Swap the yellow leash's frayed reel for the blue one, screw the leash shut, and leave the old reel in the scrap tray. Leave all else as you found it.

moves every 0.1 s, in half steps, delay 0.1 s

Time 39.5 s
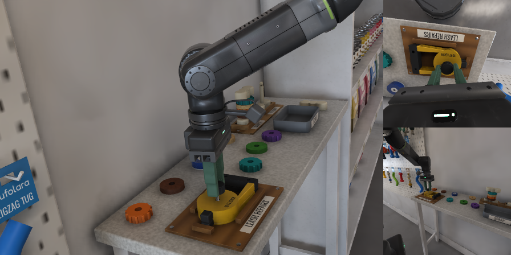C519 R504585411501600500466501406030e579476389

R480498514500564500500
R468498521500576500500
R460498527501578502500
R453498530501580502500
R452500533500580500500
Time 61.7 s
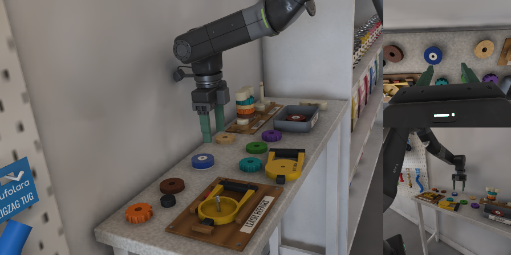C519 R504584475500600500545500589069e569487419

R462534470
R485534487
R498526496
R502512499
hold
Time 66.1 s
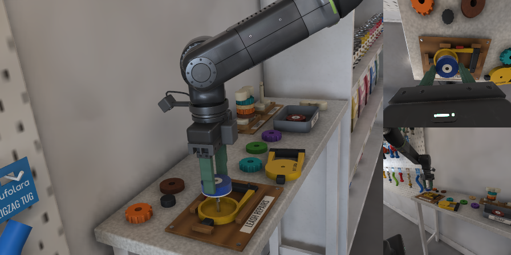C519 R504582411500600500539500592057e581476390

hold
hold
hold
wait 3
R501506502
R501514502
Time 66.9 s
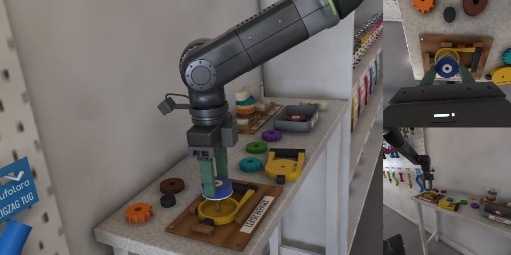C519 R504583410500600500539500592057e580476389

R500522500
R500526500
R503530501
R503528501
R503524501
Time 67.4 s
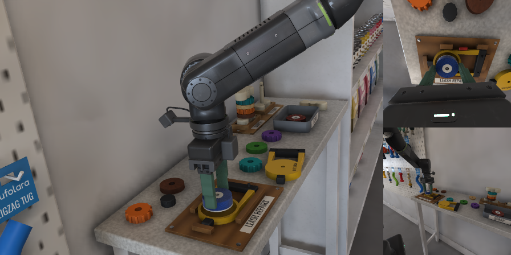C519 R504590411501600500539500592057e577477389

R502518499
R503508501
hold
hold
hold
R502500499501500502512
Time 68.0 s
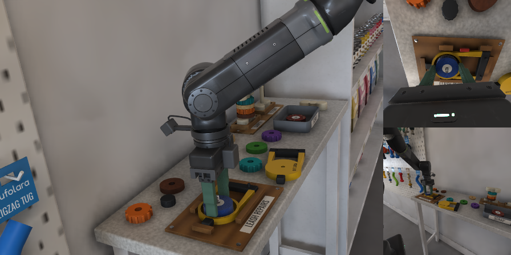C519 R504593411500600500539500592057e574478390

hold
R502500499500500500500
hold
hold
hold
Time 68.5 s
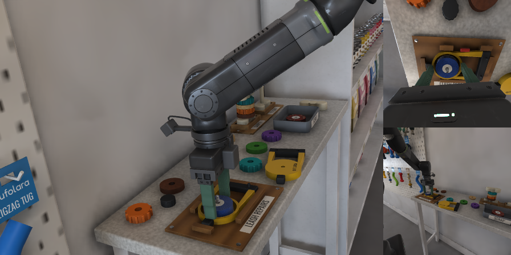C519 R504594410500600500539500592069e574478390

R503492501
R503482501
R503468501
R503454501
R510456511
R525474528
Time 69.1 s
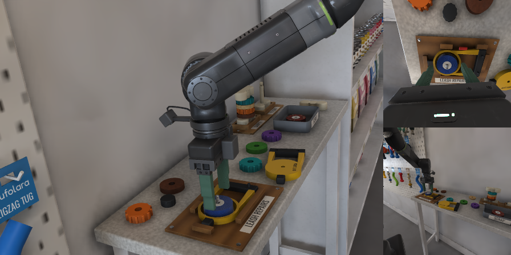C519 R504587411500600500539500592069e578477389

R541490551
R557496570500498500500
R568498582500496500500
R573500587500496500500
R571498588500496500500
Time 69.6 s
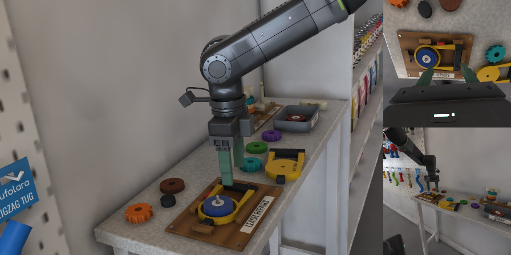C519 R515584425500600500538500593069e586474394

R572498585500496500500
R572498585502496499500
R573500587502494499500
R571500588
R570500586500496500500
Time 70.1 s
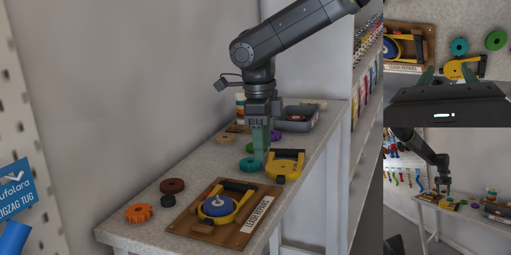C519 R534584448500600499534501594069e593472401

R565502581
R559508573502498499500
R546518555
R526532529
R510536511
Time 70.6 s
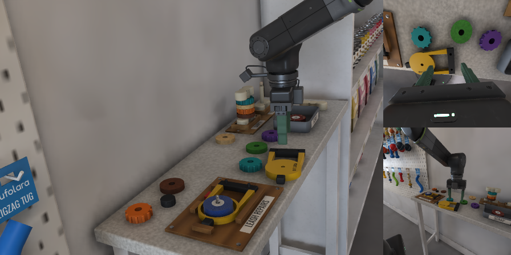C519 R549586469500600499532501595069e595473409

R503526501
R502512499
R502504499
hold
hold
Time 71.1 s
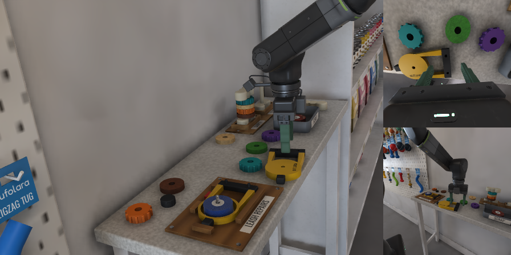C519 R551592470500600500532500595069e593475412

hold
hold
R499500498
R498500496
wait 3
R502504499500500500467
R501510497
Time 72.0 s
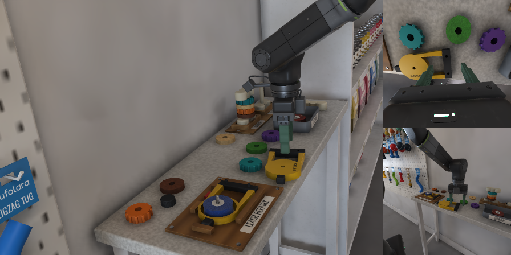C519 R550592470500600500532500595069e592475412

R501520497
R499526498
R500522500
R502514499
hold
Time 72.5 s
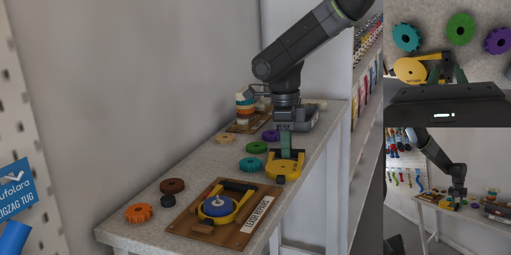C519 R550598470500600500532500595036e590476414

hold
hold
R502500499500500500464
hold
hold
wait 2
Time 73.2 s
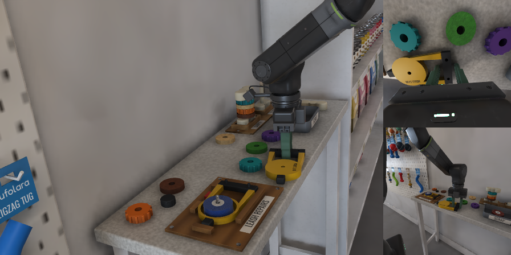C519 R550598470500600500532500595032e589476415

hold
R500492500
R500484500
R501468497
R500448496
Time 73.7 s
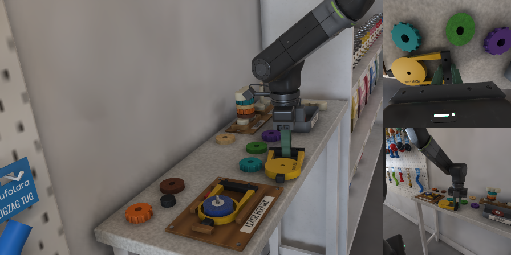C519 R550597470500600500532500595019e590476414

R492438488
R478444473500502500500
R459462454500506500500
R441482436500508500500
R431494425500510500500
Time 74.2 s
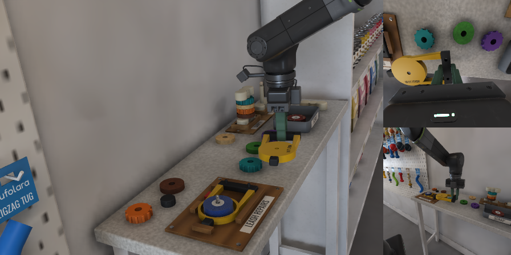C519 R545584464500600500534500594019e595473407

R429498421498514501500
R429500421498514501500
R429500421498514501500
R430500423499512503500
R435500428499510503500
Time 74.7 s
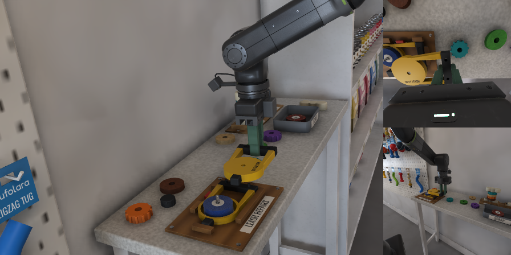C519 R527584444501600500544499590019e590473400

R449504443500506500500
R469508464500504500500
R487508484
R497504495
hold
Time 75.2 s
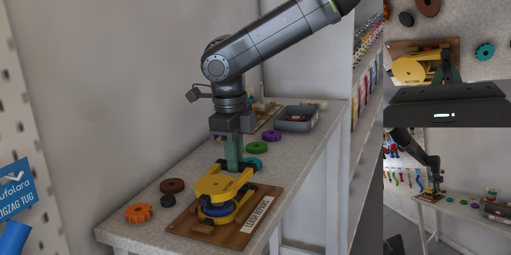C519 R515585431500600501549499587019e584475396

hold
R503498501
hold
hold
R504498503
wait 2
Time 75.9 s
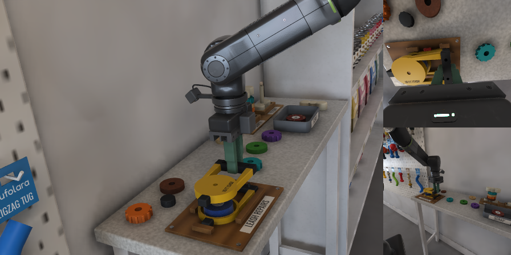C519 R515585431500600500549500587019e584475396

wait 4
R502504499
R504512498498498501500
R504518498
R502520499
R500522500
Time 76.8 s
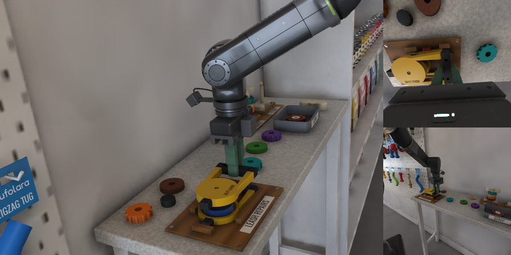C519 R515588431500600500548500588019e583475397

R502522499
R502518499
R502514499
hold
hold
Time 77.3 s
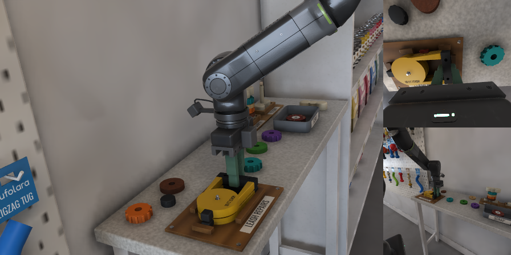C519 R515593431500600500548500588019e579477398

hold
R503500501500500500527
hold
hold
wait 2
R502498499
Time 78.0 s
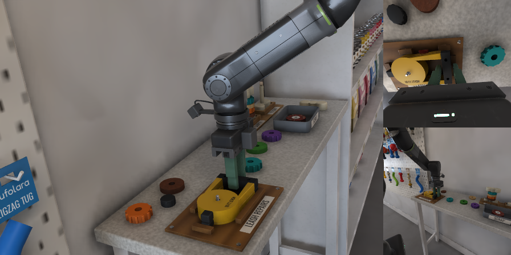C519 R515594431500600500548500588040e579477398

R502492499
R502482499
R500468500500498500500
R500454500500494500500
R490458498500480500500
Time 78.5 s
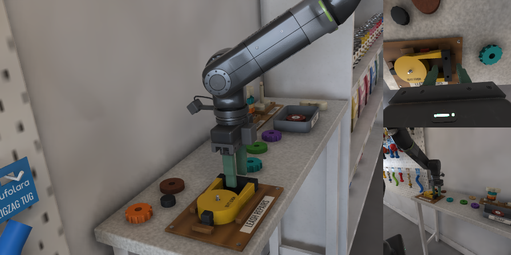C519 R515590431500600500548500588046e581476397

R473476496501454502500
R453494495500434500500
R436498492500422500500
R423500489500418500500
R419500489500416500500
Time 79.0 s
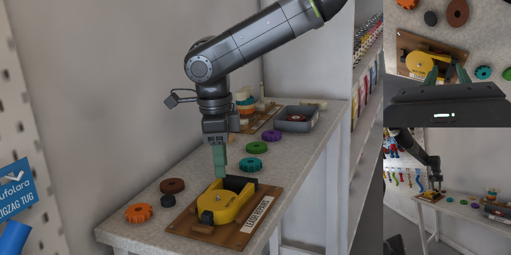C519 R506585430500600500505500600046e577478397

R417500490500416500500
R419498491499416503500
R430500490499418503500
R445504492501424502500
R462516495500440500500
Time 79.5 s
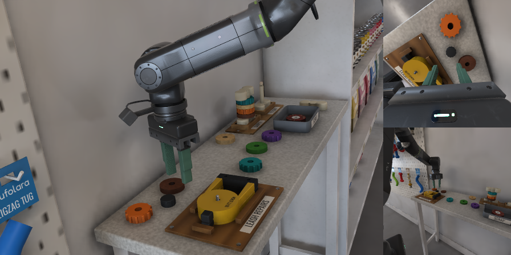C519 R484585427500600500434500575046e562486397

R481530498500464500500
R496534500499484503500
R502526499
R503512501500500500500
R502504499
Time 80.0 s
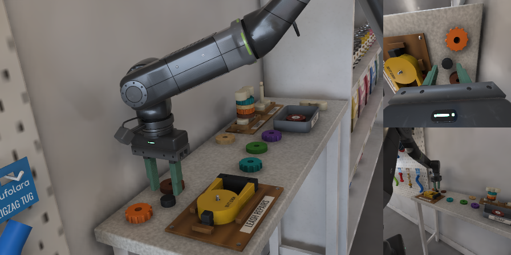C519 R478592426500600500414500551046e556491397

hold
hold
R503498501
R503500501
R503504501
R502512499
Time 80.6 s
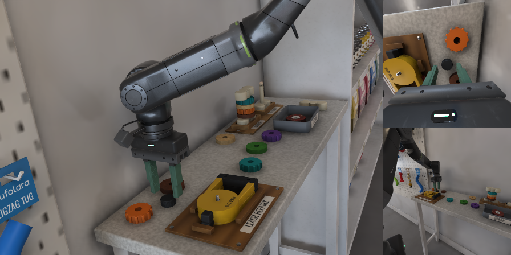C519 R478593426500600500414500552046e555491397

R502522499
R504524498
R504518500
R503508501
hold
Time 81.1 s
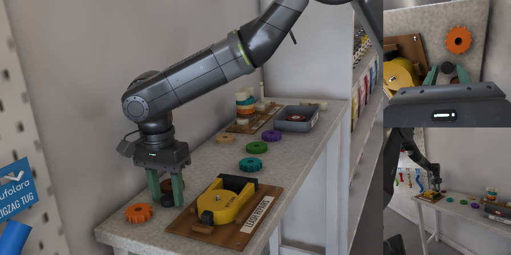C519 R478598426501600500414501552046e553493397

hold
R502498499
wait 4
R504498498
hold
hold
hold
R502498499501500502460
R502498499501500502460
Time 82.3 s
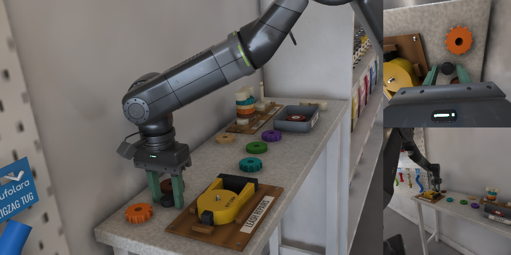C519 R478598426500600500414500552046e553493397

R502498499500500500460
R503498501
hold
R502498499500500500469
R502498499
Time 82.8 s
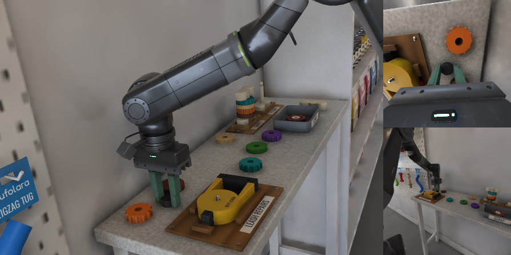C519 R478598426500600500414500552031e553493397

hold
R503492501
R503482501
R502466499
R504446498500498500500
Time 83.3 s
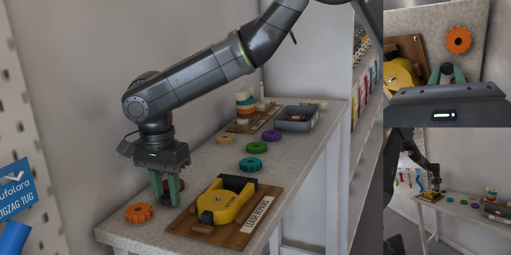C519 R478597426500600500414500552030e554492397

R507438496500484500500
R513444494500462500500
R521464487500440500500
R531482482498428501500
R543494474498422501500
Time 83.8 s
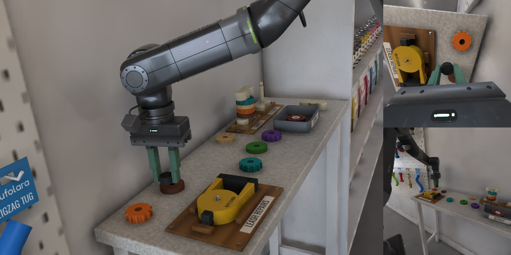C519 R480584424500600500404500528030e560487396

R550498470500420500500
R555498468500418500500
R557498467500418500500
R555498468500418500500
R551498468500420500500
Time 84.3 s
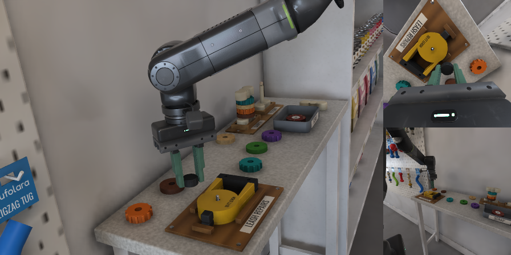C519 R493584417500600500410500456030e571480392

R545500473498420501500
R537500479498422501500
R527504487500434500500
R514510493500456500500
R505510497500478500500
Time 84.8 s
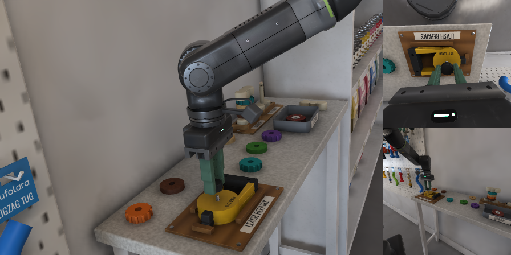C519 R504584411500600500460500408030e579476389

R503506501
R503500501500498500500
hold
hold
hold
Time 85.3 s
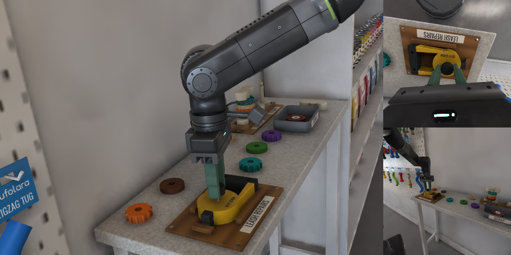C519 R504586410500600500470500405030e579476389

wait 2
R503504501
R501508502
R501510502
R503510501500504500500
R503506501500528500500
R503502501500554500500
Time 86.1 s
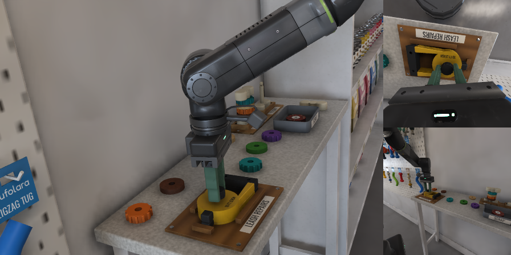C519 R504588410500600500468500405030e578477389

R503500501500582500500
R503500501500600500500
R503500501500610500500
R503500501500612500500
R503500501500610500500
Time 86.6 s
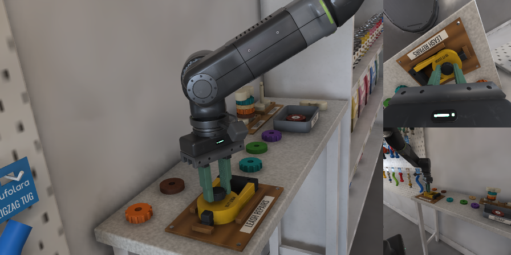C519 R504588410500600500412500453030e578477389

R503500501500610500500
R503500501500612500500
R503500501502612499500
R503500501502610499500
R503500501500610500500
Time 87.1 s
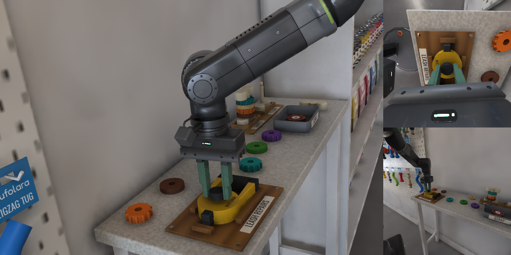C519 R504588411500600500414500550030e578477389

R503500501500612500500
R503500501502612499500
R502500499500610500500
R502500499500610500500
R502500499500612500500
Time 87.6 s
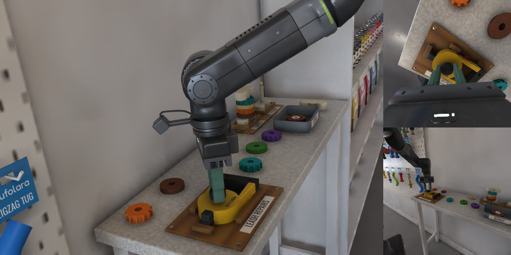C519 R504588411500600500497500600030e578477389

R502500499500612500500
R502500499500610500500
R502500499500610500500
R503500501499612498500
R503500501499612498500
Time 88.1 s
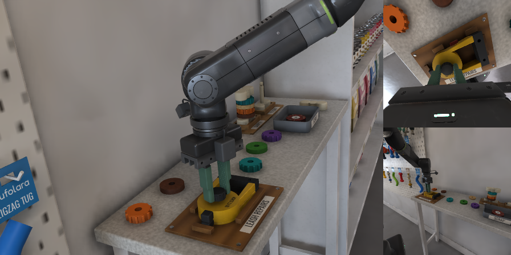C519 R504588411500600500584500555030e578477389

R503500501500612500500
R502500499500610500500
R502500499500610500500
R502500499500612500500
R502500499500612500500
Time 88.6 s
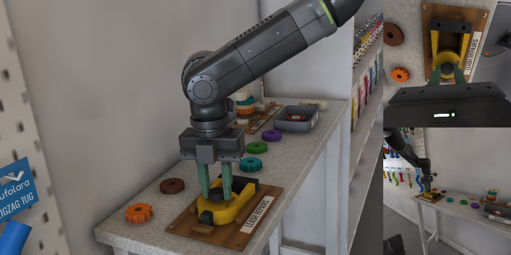C519 R504588411500600500590500457030e578477389

R502500499499608498500
R501500502500592500500
R501500502500572500500
R503500501500542500500
hold
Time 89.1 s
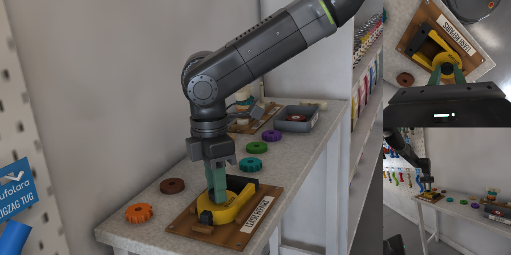C519 R504588411500600500524500403030e577477389

hold
hold
R503500501500500500510
hold
hold
hold
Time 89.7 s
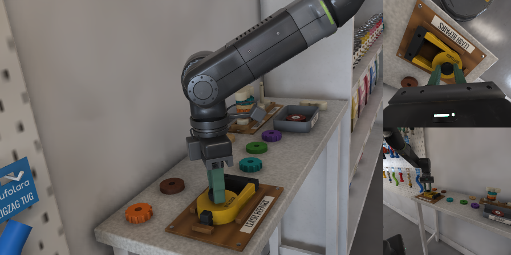C519 R504588411500600500518500402040e577477389

hold
R502498499
R502498499498486501500
R502498499498460501500
R503498501500434500500
R503498501500412500500
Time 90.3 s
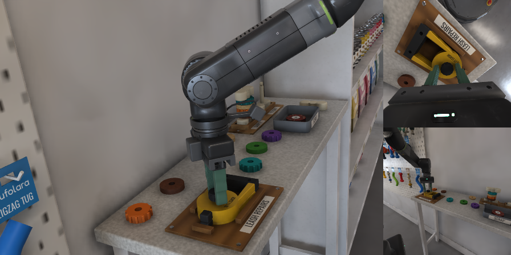C519 R504589410500600499530500405040e577477390

R503498501500398500500
R501498502500394500500
R502498499500394500500
R502500499500394500500
R503498501500394500500
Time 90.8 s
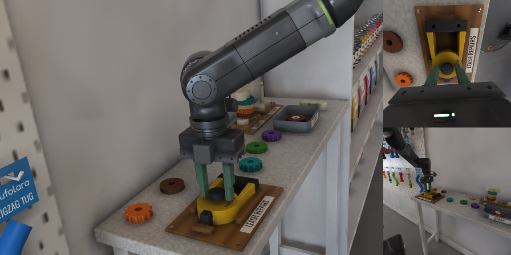C519 R504588411500600500593500465040e577477389

R503498501498394501500
R503498501498392501500
R503498501500392500500
R502498499500394500500
R502498499500394500500
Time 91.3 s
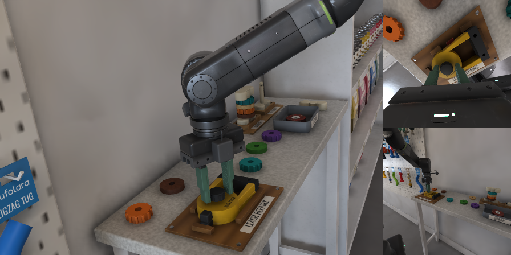C519 R504588411500600500581500558040e577477389

R501498502500394500500
R501498502500394500500
R503500501500394500500
R502500499500394500500
R502498499498394501500
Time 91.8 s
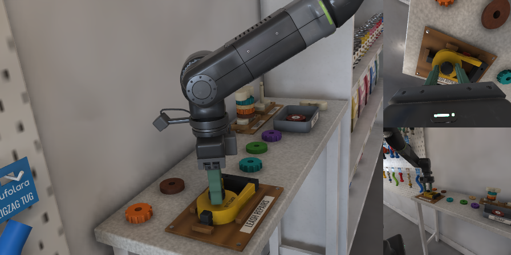C519 R504588411500600500497500600040e577477389

R503498501498394501500
R503498501500394500500
R503498501500394500500
R502498499500392500500
R503498501501392502500
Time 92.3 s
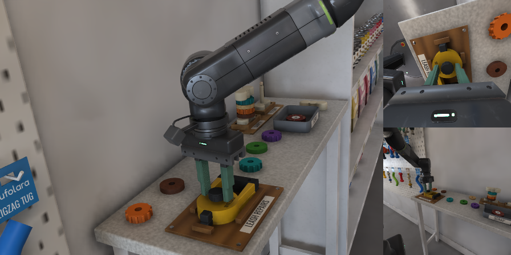C519 R504588411500600500416500554040e577477389

R502498499501394502500
R503498501500394500500
R503498501500404500500
R503498501498420501500
R502498499498446501500
